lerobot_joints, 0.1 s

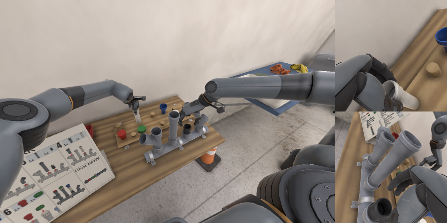R joints 96 100 -105 122 128 -43 -48, 479 -265 173, -1 1 -100, 37 93 0, 57, tips 16 10 124, 27 83 125, 6 83 125, -13 41 66. L joints 96 23 -110 45 -78 38 -146, 733 -22 128, 0 1 -100, -98 19 0, 33, tips 17 -20 124, 26 -70 124, 6 -71 125, -13 -40 66. Torso joints 651. Base. Head -19 41. Camera 129 -28 614, 71 -25 -66, -33 -94 0
{"right_j1.pos": 95.8, "right_j2.pos": 100.4, "right_j3.pos": -104.8, "right_j4.pos": 122.4, "right_j5.pos": 128.5, "right_j6.pos": -42.7, "right_j7.pos": -48.2, "right_grip.pos": 59, "right_thumb_x.pos": 16.3, "right_thumb_y.pos": 10.2, "right_thumb_z.pos": 123.6, "right_index_x.pos": 26.9, "right_index_y.pos": 83.1, "right_index_z.pos": 124.7, "right_middle_x.pos": 5.6, "right_middle_y.pos": 83.5, "right_middle_z.pos": 124.6, "right_ring_x.pos": -13.1, "right_ring_y.pos": 40.6, "right_ring_z.pos": 66.4, "left_j1.pos": 96.2, "left_j2.pos": 23.2, "left_j3.pos": -110.2, "left_j4.pos": 44.6, "left_j5.pos": -78.3, "left_j6.pos": 38.4, "left_j7.pos": -145.6, "left_grip.pos": 35, "left_thumb_x.pos": 16.9, "left_thumb_y.pos": -20.2, "left_thumb_z.pos": 123.7, "left_index_x.pos": 25.6, "left_index_y.pos": -69.5, "left_index_z.pos": 124.5, "left_middle_x.pos": 5.6, "left_middle_y.pos": -70.6, "left_middle_z.pos": 124.8, "left_ring_x.pos": -13.1, "left_ring_y.pos": -40.3, "left_ring_z.pos": 66.0, "t1.pos": 651.3, "forward.pos": 0.0, "left.pos": 0.0, "turn_left.pos": 0.0, "pan.pos": -19.4, "tilt.pos": 41.4}

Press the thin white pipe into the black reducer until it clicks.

{"right_j1.pos": 95.8, "right_j2.pos": 100.4, "right_j3.pos": -104.8, "right_j4.pos": 122.4, "right_j5.pos": 128.5, "right_j6.pos": -42.7, "right_j7.pos": -48.2, "right_grip.pos": 59, "right_thumb_x.pos": 16.4, "right_thumb_y.pos": 10.3, "right_thumb_z.pos": 123.6, "right_index_x.pos": 27.3, "right_index_y.pos": 83.3, "right_index_z.pos": 124.7, "right_middle_x.pos": 5.6, "right_middle_y.pos": 83.9, "right_middle_z.pos": 124.6, "right_ring_x.pos": -13.3, "right_ring_y.pos": 40.6, "right_ring_z.pos": 66.5, "left_j1.pos": 96.3, "left_j2.pos": 23.2, "left_j3.pos": -110.3, "left_j4.pos": 44.7, "left_j5.pos": -78.4, "left_j6.pos": 38.3, "left_j7.pos": -145.3, "left_grip.pos": 18, "left_thumb_x.pos": 19.9, "left_thumb_y.pos": -52.2, "left_thumb_z.pos": 112.7, "left_index_x.pos": 24.6, "left_index_y.pos": -56.5, "left_index_z.pos": 120.5, "left_middle_x.pos": 5.6, "left_middle_y.pos": -56.6, "left_middle_z.pos": 118.8, "left_ring_x.pos": -13.1, "left_ring_y.pos": -40.2, "left_ring_z.pos": 63.4, "t1.pos": 651.3, "forward.pos": 0.0, "left.pos": 0.0, "turn_left.pos": 0.0, "pan.pos": -19.4, "tilt.pos": 41.4}
